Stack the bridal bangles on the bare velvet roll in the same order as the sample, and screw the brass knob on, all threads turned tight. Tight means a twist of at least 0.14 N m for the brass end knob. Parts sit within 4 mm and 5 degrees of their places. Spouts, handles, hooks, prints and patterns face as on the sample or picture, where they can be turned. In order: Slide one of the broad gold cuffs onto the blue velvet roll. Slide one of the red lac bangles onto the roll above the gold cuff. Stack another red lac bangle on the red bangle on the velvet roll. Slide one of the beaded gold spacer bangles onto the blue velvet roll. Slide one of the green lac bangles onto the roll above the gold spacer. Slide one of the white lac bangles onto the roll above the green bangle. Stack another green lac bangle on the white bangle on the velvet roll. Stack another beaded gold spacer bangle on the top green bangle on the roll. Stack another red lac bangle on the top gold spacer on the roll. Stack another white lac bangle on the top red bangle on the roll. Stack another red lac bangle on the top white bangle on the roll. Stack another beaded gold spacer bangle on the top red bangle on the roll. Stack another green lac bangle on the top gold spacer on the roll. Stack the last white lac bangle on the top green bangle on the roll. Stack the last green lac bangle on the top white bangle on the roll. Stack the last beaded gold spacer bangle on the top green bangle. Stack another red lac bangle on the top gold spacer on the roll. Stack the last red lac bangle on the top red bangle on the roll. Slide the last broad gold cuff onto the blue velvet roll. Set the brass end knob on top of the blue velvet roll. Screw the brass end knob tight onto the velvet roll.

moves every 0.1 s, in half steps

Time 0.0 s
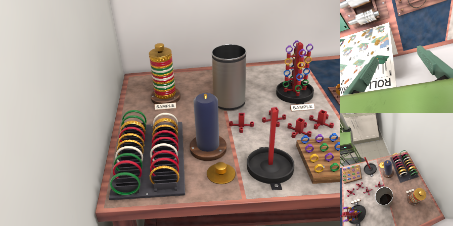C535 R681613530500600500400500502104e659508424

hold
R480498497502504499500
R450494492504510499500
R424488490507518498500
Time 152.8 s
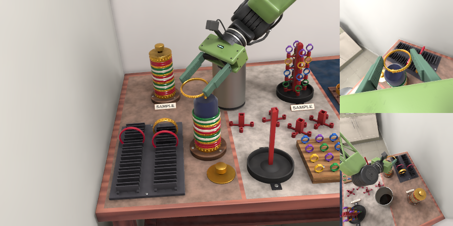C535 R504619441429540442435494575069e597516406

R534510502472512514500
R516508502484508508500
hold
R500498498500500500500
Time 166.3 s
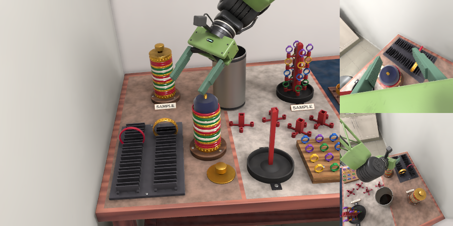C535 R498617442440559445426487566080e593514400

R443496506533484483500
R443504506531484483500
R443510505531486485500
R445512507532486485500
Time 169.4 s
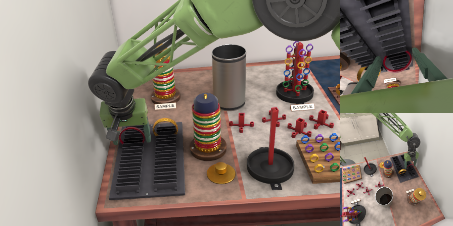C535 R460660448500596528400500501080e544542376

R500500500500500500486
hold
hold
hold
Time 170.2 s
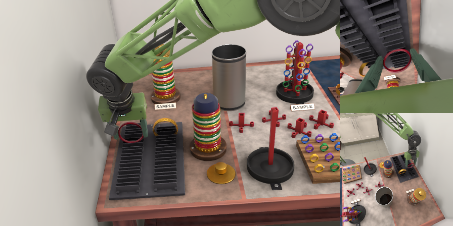C535 R460655448500596528400500501069e545540376

R500442498493502502500
R499442498481508510500
R498442500472514514500
R500440498468516515500
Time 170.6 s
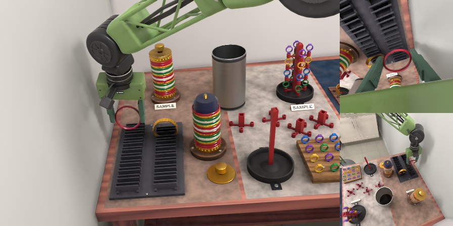C535 R460642447495599514401493509069e550535378

R505442497467516517500
R511446497467516517500
R520446495467516517500
R526450494467516517500
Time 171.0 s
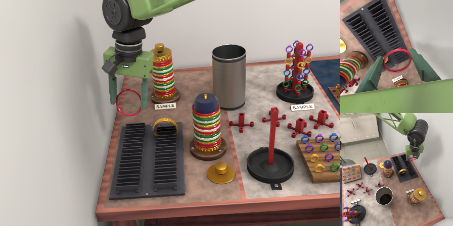C535 R462631446484599494403486522069e558530383

R534454494467516517500
R541460494465514516500
R545466495467516517500
R549472494467516517500
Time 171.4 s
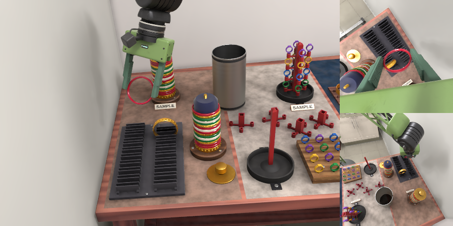C535 R471621445468590471410481539069e569523389

R551478492467516517500
R555482495467516517500
R557488495467516517500
R555492495467514517500
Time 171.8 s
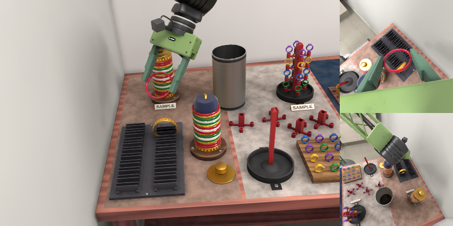C535 R483618443453576455418481554069e581518394

R555494493467514517500
R555498493467516517500
R555502495468516515500
R555504495468514515500
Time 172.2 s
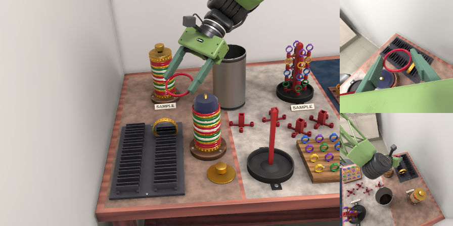C535 R495617442439557445427487568069e591515400

R555506495467514517500
R555510495467514517500
R548510495468514515500
R540510497469514515500
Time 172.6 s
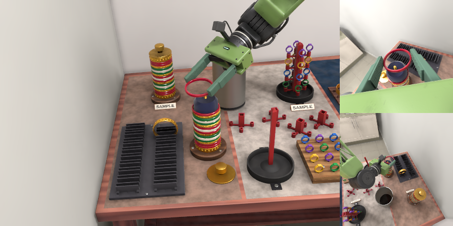C535 R506619441427535442437497577069e598517407

R525508498476510513500
R512504501
hold
hold
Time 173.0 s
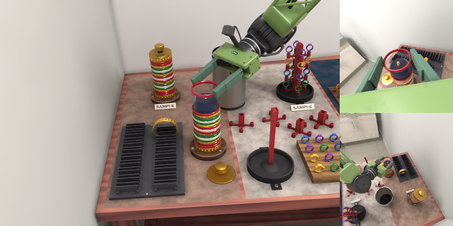C535 R509620441424528442439500580069e600519410

hold
R499512498
R499526498
R498540500
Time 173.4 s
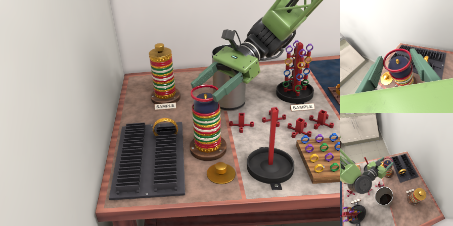C535 R509624441424528442439500579069e599520411

R500544500
R500536500
R500524498
R500512498
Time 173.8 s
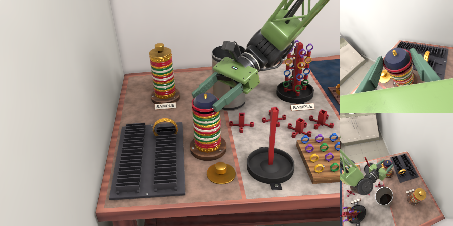C535 R509630441424528442439500579069e597525414

R500506500
hold
hold
R500500500500500500511
hold
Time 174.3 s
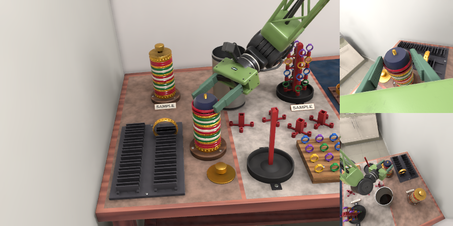C535 R509631441424528442439500579069e597525414

hold
hold
R500490500
R500468500
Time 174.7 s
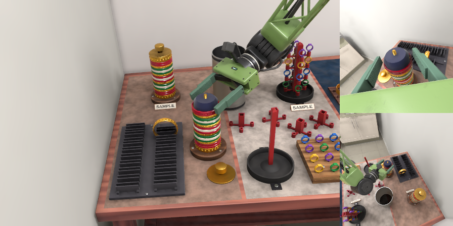C535 R509630441424528442439500579080e597525414

R500454500505498497500
R498456501516492492500
R489462503528488486500
R482466506531486483500
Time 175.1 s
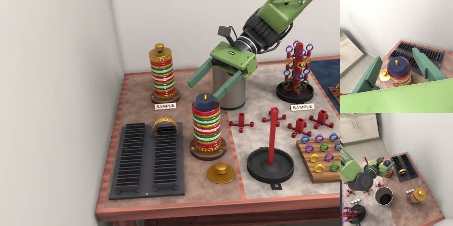C535 R508622441427536441436496577080e599517407

R475472510531484483500
R468482515532484485500
R463488516532484485500
R463494516533484483500
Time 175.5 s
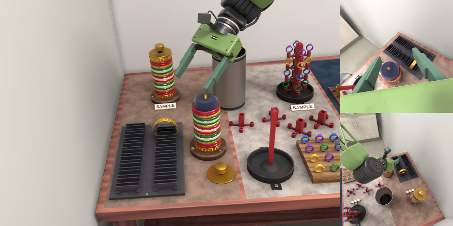C535 R501616444442560446425486565080e595513401

R461506517533486483500
R461514517533486483500
R465518516531484483500
R467524517531484485500
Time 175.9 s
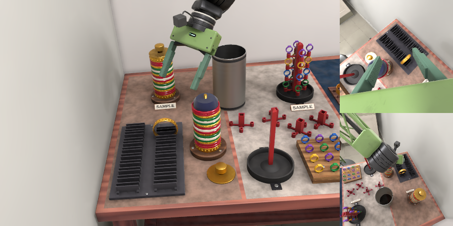C535 R493619448457579456416482551080e587515397

R469528515532486485500
R472532514533486483500
R475536510533484483500
R479540511533484483500
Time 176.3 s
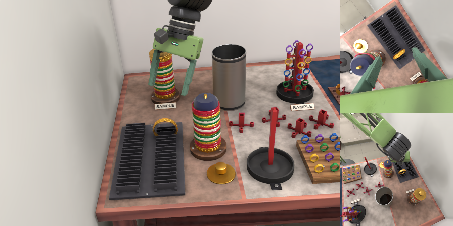C535 R487626451471592473408482536080e578518392

R483540510533486483500
R485542509533486483500
R488544507533484483500
R492544506532484485500
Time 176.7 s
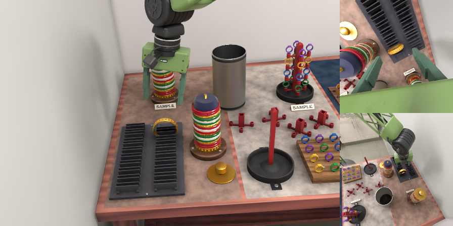C535 R484634453483598491404486523080e570521387

R494546507532484485500
R497546505533484483500
R499544504531486483500
R501542502531486483500
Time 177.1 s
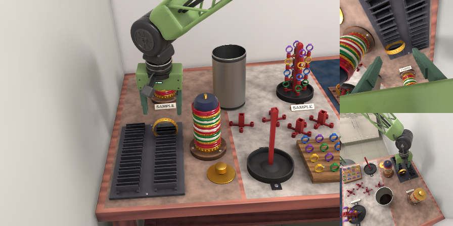C535 R482645454496599516400495507080e563523382

R503544503526488488500
R500554498
R502558500
R502552500
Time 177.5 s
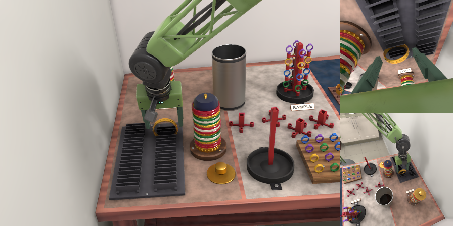C535 R483656454500596527400500501080e558528381

R500534498
R500516500
R500506500500500498500
hold
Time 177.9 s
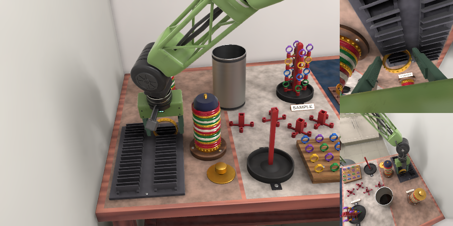C535 R483661454500596527400500501080e557530382

hold
R500498500500500500486
R500498500
hold
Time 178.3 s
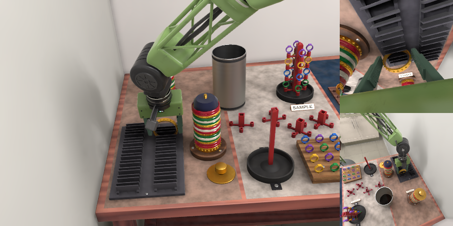C535 R483660454501596528400500501069e557530381

hold
R500494500
R500482500500500500496
R500466500
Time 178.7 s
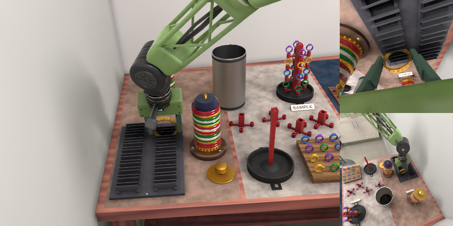C535 R483659454501596528400500501069e557529381

R500452500
R500446500495504503500
R500448498483510510500
R500454498472512514500
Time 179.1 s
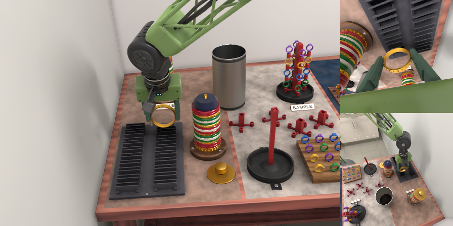C535 R483648454498597522400497505069e561524380

R498456500468514515500
R497456497467516517500
R501456496467516517500
R503456495467516517500
